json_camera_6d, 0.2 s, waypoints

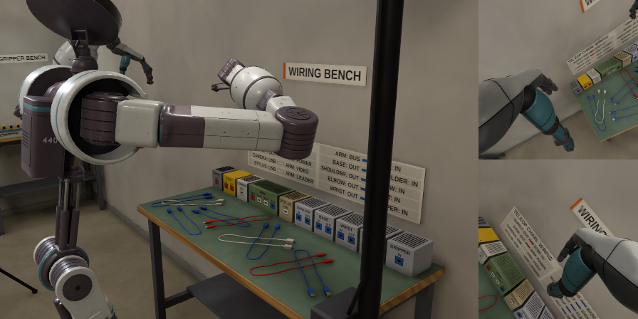R 97 -169 1684, 38 84 39, 45 -53 71, 40, tips 22 12 153, 22 91 155, 8 54 93. L -452 -338 1903, 2 96 27, -80 18 -57, 119, tips 21 14 152, 30 -130 154, 6 -130 154. Base. Camera 739, -2 -96 -27
{"right": {"position": [0.097, -0.169, 1.684], "rotation": [-0.808, 0.092, 0.582, 0.454, -0.532, 0.714], "gripper": 0.040, "thumb": [0.022, 0.012, 0.153], "index": [0.022, 0.091, 0.155], "middle": [0.008, 0.054, 0.093]}, "left": {"position": [-0.452, -0.338, 1.903], "rotation": [0.601, 0.202, -0.774, -0.799, 0.180, -0.573], "gripper": 0.119, "thumb": [0.021, 0.014, 0.152], "index": [0.030, -0.130, 0.154], "middle": [0.006, -0.130, 0.154]}, "base": [0.000, 0.000, 0.000]}

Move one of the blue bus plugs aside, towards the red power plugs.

{"right": {"position": [0.098, -0.117, 1.692], "rotation": [-0.862, 0.232, 0.451, 0.219, -0.631, 0.744], "gripper": 0.027, "thumb": [0.022, 0.023, 0.153], "index": [0.023, 0.084, 0.155], "middle": [0.009, 0.054, 0.093]}, "left": {"position": [-0.451, -0.338, 1.903], "rotation": [0.601, 0.204, -0.773, -0.799, 0.179, -0.574], "gripper": 0.119, "thumb": [0.021, 0.014, 0.152], "index": [0.030, -0.130, 0.154], "middle": [0.006, -0.130, 0.154]}, "base": [0.000, 0.000, 0.000]}
